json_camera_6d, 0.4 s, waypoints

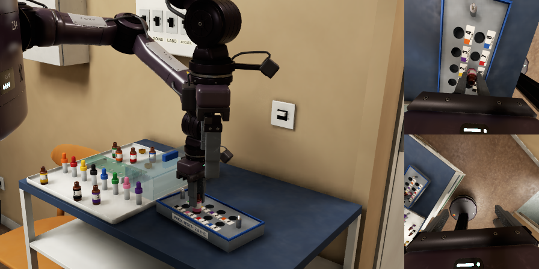R 12 33 747, -2 95 31, 5 31 -95, 110. L -14 173 1237, -2 95 31, -64 23 -73, 21. Base. Camera 620, 2 -95 -31
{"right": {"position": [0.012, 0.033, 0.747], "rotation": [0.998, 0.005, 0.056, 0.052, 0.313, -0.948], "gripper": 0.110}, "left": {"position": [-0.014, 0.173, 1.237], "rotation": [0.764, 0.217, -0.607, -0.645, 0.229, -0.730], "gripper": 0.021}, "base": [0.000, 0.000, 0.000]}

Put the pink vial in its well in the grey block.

{"right": {"position": [0.011, 0.033, 0.747], "rotation": [0.998, 0.004, 0.056, 0.052, 0.314, -0.948], "gripper": 0.110}, "left": {"position": [-0.014, 0.191, 1.242], "rotation": [0.765, 0.216, -0.607, -0.644, 0.229, -0.730], "gripper": 0.000}, "base": [0.000, 0.000, 0.000]}
